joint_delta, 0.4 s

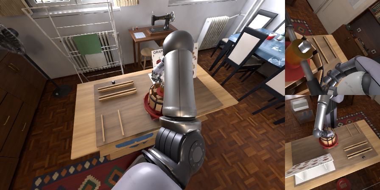R joints 135 37 -46 70 39 -91 -149, 366 -459 218, 1 9 -100, 20 97 9, 2, tips 13 33 104, 20 47 105, 5 48 106, -9 34 55. Torso joints 820. Base. Head -46 53. Camera 103 -56 685, 42 -43 -80, -72 -70 0

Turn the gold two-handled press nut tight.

R480548495424488463499503t500496501i501500500m500500500r500500500 B500500500
